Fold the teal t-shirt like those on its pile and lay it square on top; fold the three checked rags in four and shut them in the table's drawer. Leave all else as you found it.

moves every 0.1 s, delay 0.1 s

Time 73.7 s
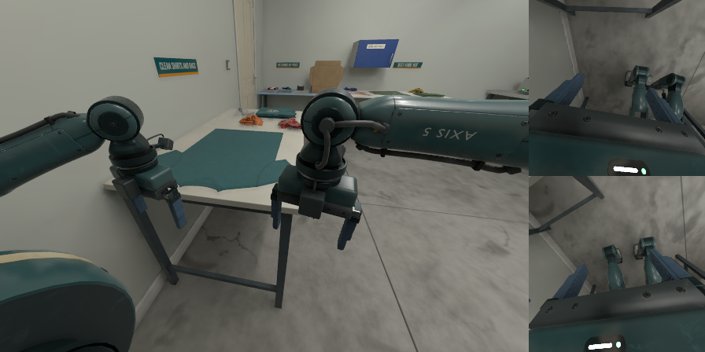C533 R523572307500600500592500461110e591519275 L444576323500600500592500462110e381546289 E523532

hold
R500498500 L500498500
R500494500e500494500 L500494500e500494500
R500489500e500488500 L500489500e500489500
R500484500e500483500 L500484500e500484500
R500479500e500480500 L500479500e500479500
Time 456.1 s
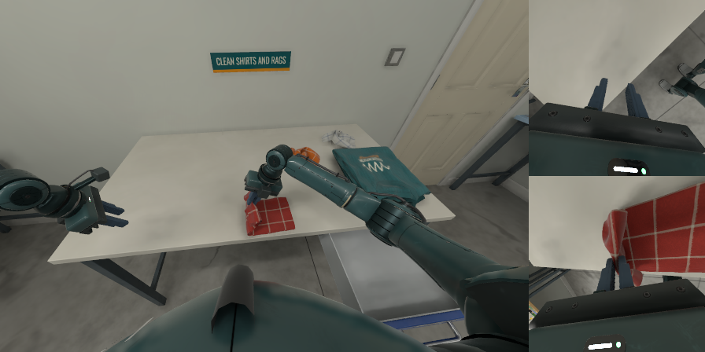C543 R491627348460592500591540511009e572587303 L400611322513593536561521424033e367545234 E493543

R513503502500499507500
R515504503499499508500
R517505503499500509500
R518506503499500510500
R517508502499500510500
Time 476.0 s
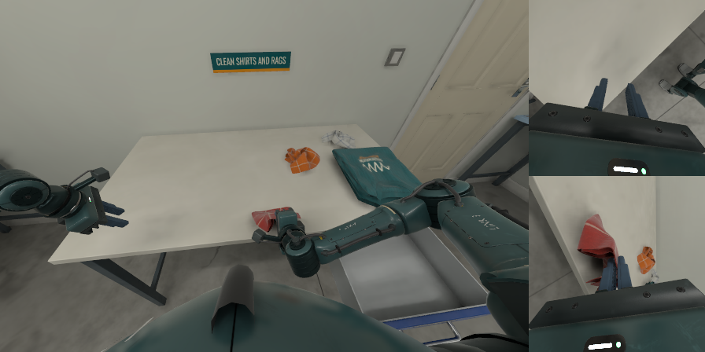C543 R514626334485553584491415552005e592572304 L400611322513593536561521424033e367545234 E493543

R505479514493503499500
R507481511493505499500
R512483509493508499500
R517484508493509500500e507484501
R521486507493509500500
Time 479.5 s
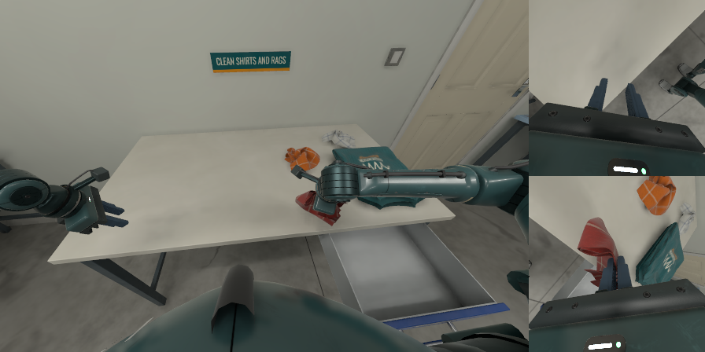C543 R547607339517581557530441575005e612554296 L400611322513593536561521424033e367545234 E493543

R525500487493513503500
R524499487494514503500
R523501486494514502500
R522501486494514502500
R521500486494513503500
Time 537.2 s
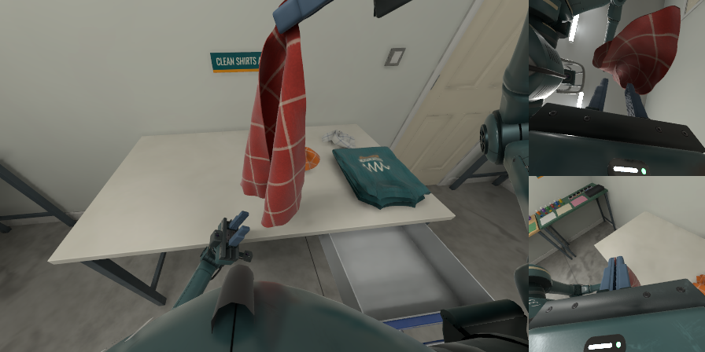C543 R507506317420549534539500592002e599535306 L491596310553415506488500599031e444620237 E493543

hold
hold
hold
hold
hold
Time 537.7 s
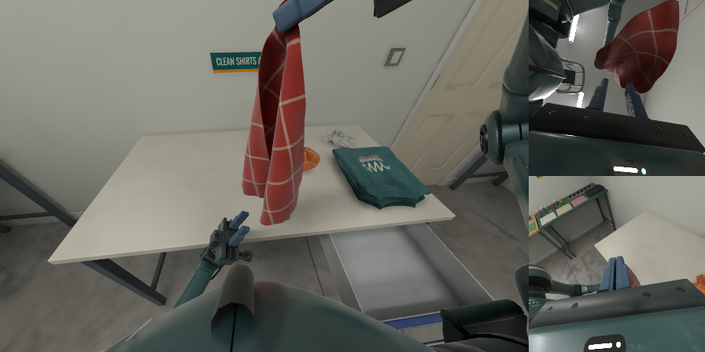C543 R507506317420549534539500592002e599535306 L491596310553415506488500599031e444620237 E493543

hold
hold
hold
hold
L501496501500501500500
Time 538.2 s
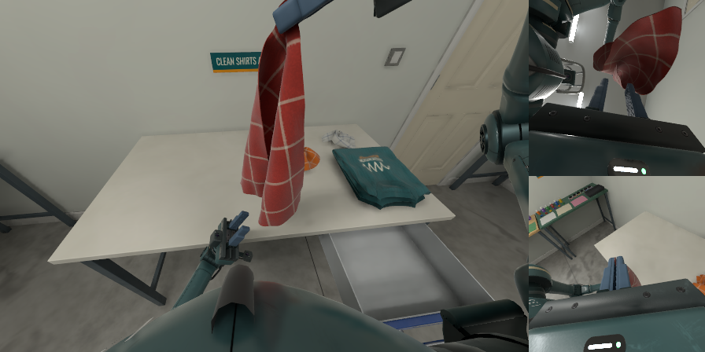C543 R507506317420549534539500592002e599535306 L491596310553415506488500599031e444620237 E493543

L503492502500503500497e506500502
L505489503500504500500
L507486504500505500500
L508483504500506500500
L509482504500506500500
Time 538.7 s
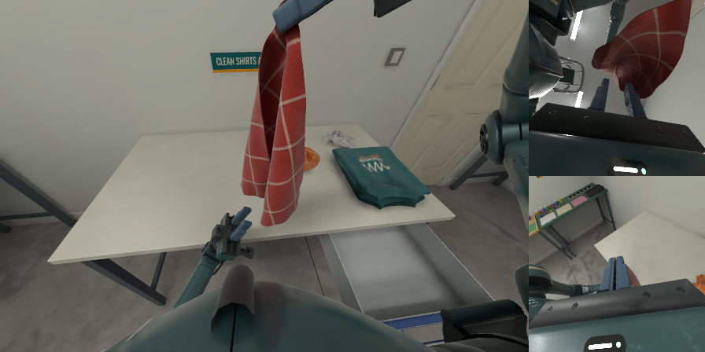C543 R507506317420549534539500592002e599535306 L493592311553415503494500600028e446619239 E493543

L509483502500506500500
L509483501500506500500
L509482501500505500500
L510482500500503500500
L510483499e499500502
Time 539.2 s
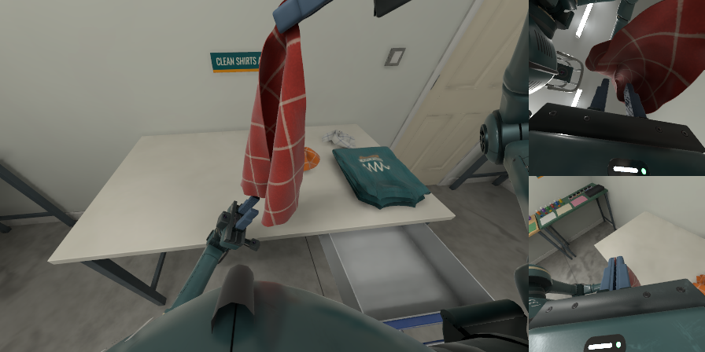C543 R507506317420549534539500592002e599535306 L497583313553415498504500600028e447619243 E493543

L510483499e497500502
L510484499e496499503
L509485500e499499503
L507488499
L506492499
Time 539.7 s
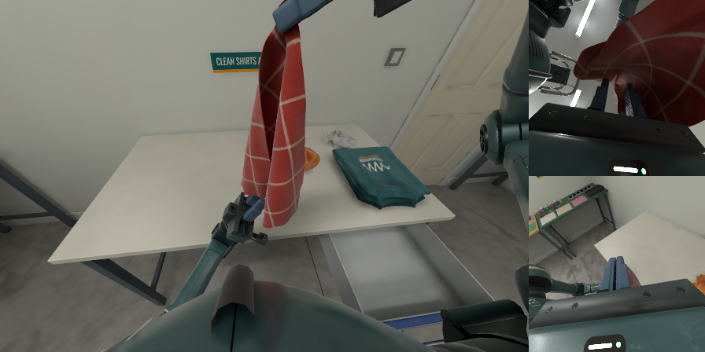C543 R507506317420549534539500592002e599535306 L503573312553415497506500600028e447618244 E493543

L504496500
L501498500
hold
hold
hold
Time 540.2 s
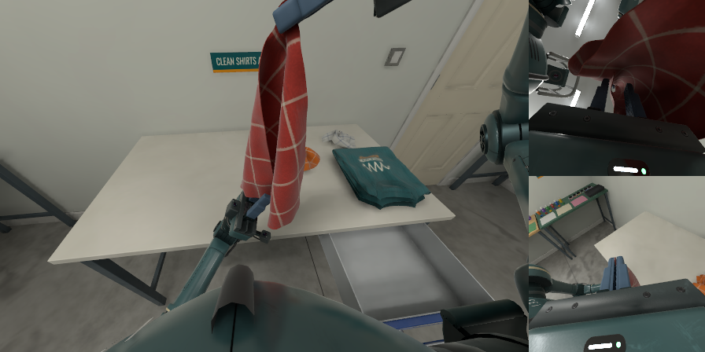C543 R507506317420549534539500592002e599535306 L505571312553415497506500600028e447618244 E493543

hold
hold
hold
hold
hold
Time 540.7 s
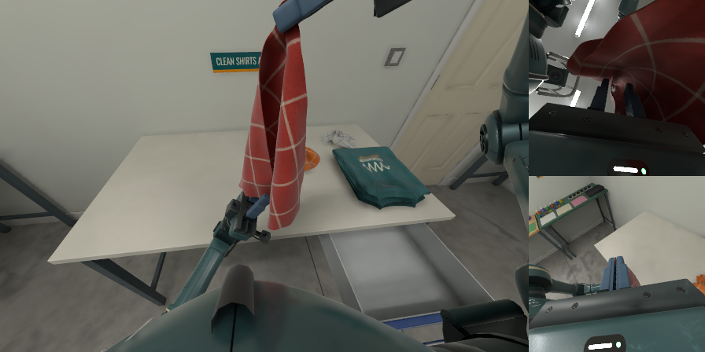C543 R507506317420549534539500592002e599535306 L505571312553415497506500600028e447618244 E493543

hold
hold
hold
hold
hold
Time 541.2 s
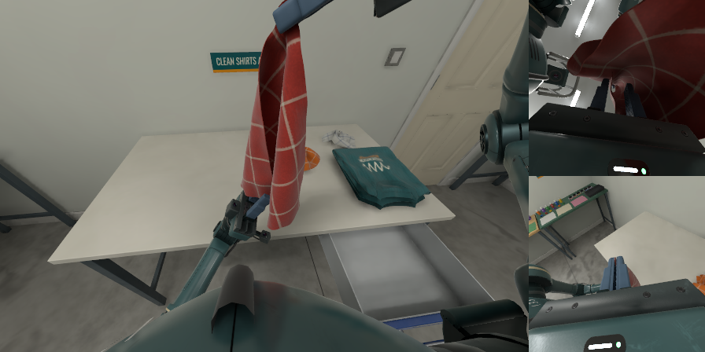C543 R507506317420549534539500592002e599535306 L505571312553415497506500600028e447618244 E493543

hold
L501500500500500500492
L501500499500500500485
L501500498
L501500498500500500486
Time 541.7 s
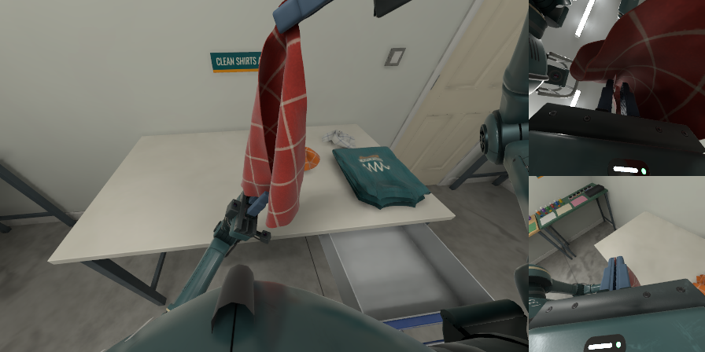C543 R507506317420549534539500592002e599535306 L505571312553415497506500600013e448618244 E493543

L502500499e497500501
L502500499e495500502
Le496500502
hold
hold
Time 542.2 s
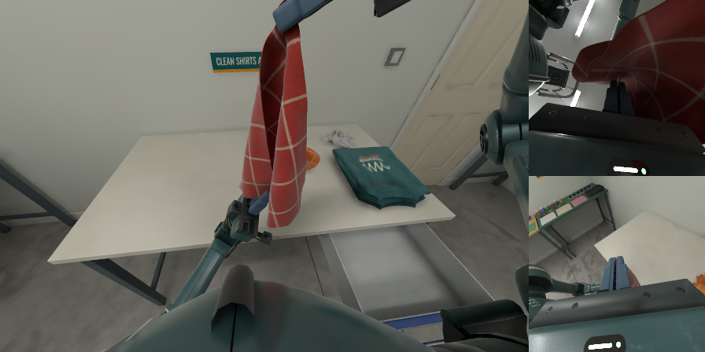C543 R507506317420549534539500592002e599535306 L506571311553415497506500600002e446618244 E493543

hold
hold
hold
hold
hold
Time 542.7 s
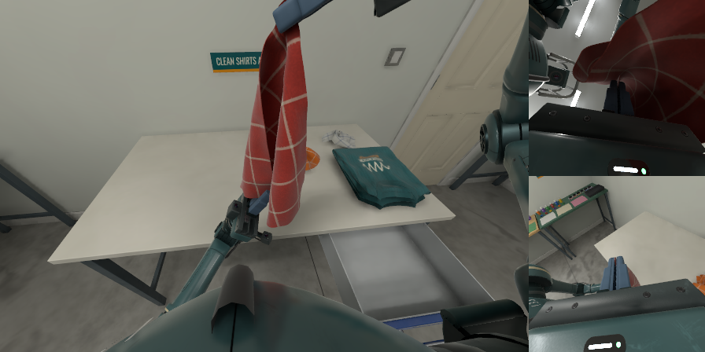C543 R507506317420549534539500592002e599535306 L506571311553415497506500600002e446618244 E493543

hold
hold
hold
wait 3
R502500500500499499500 L497500499500500503500
R505500500501498498500 L493499498500499506500e493501493
